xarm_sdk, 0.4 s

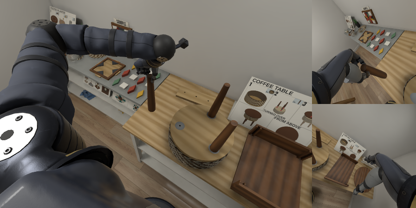R 442 -303 1450, 0 0 -100, 100 0 0, 96, tips 15 -12 123, 21 106 124, 4 106 125, -13 107 122, -28 104 102. L 479 359 1213, 0 0 -100, -30 -95 0, 11, tips 16 -28 124, 15 -63 125, 7 -45 63, -10 -42 56, -22 -42 51. Base. Head 37 52. Camera 111 46 1641, 49 37 -78, 60 -80 0
right.set_servo_cartesian([442.3, -302.9, 1450.2, -179.9, 0.1, 90.0])
right.set_gripper_position(850)
right.move_thumb(14.9, -12.1, 123.1)
right.move_index(21.1, 105.6, 124.2)
right.move_middle(4.0, 106.3, 125.3)
right.move_ring(-12.5, 106.7, 121.6)
right.move_little(-28.1, 104.4, 102.2)
left.set_servo_cartesian([479.4, 358.6, 1212.7, -179.9, -0.3, -17.7])
left.set_gripper_position(97)
left.move_thumb(16.1, -28.1, 124.0)
left.move_index(15.4, -63.1, 125.3)
left.move_middle(6.6, -45.0, 62.7)
left.move_ring(-10.0, -42.4, 56.2)
left.move_little(-21.6, -41.5, 51.0)
base.move(0.0, 0.0, 0.0)
head.move(37.1, 51.7)

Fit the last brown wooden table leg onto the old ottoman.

right.set_servo_cartesian([442.2, -303.1, 1450.8, -180.0, 0.0, 90.0])
right.move_thumb(14.9, -12.0, 123.1)
left.set_servo_cartesian([499.3, 252.1, 1210.1, -180.1, -0.1, -19.0])
left.set_gripper_position(0)
left.move_thumb(20.0, -61.7, 109.3)
left.move_index(22.1, -29.3, 109.2)
left.move_middle(6.5, -45.2, 63.2)
left.move_ring(-10.4, -41.9, 56.6)
left.move_little(-21.0, -40.7, 51.6)
base.move(-0.3, 0.0, 0.0)
head.move(37.0, 51.6)
